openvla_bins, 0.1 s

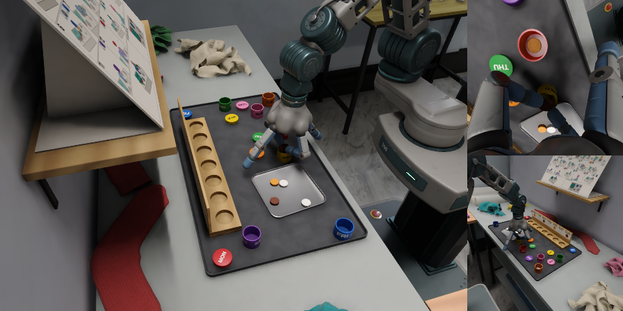R 132 -8 916, -5 75 66, 52 58 -62, 17, tips 0 -18 127, 119 0 142, 0 18 127, -116 0 145. Base. Camera 650, -1 -73 -69

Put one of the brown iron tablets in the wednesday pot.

128 128 128 128 127 127 25 128 128 128 128 128 128 128 128 128 128 128 128 128 128 128
